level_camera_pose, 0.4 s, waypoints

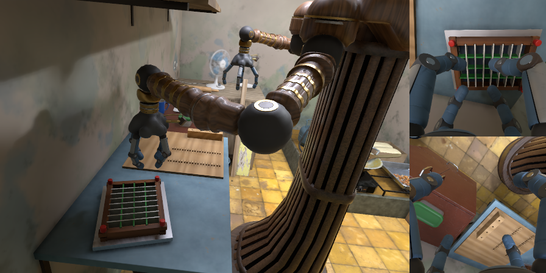R 241 368 1547, 0 100 0, -22 0 -97, 157, tips 0 -89 179, 89 0 179, 0 88 179, -88 0 179. L -154 474 779, -1 100 0, 85 1 -53, 59, tips 0 39 179, 40 0 178, 0 -39 178, -39 0 178. Base. Camera 665, 4 43 90, 100 -8 0
R560592637500600500478500403157t500500500i500500500m500500500r500500500 L462619445499600500585501447059t500500500i500500500m500500500r500500500 B500500500

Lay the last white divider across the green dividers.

R560592637500600500478500403158 L471613441500600500585500447059m500499500
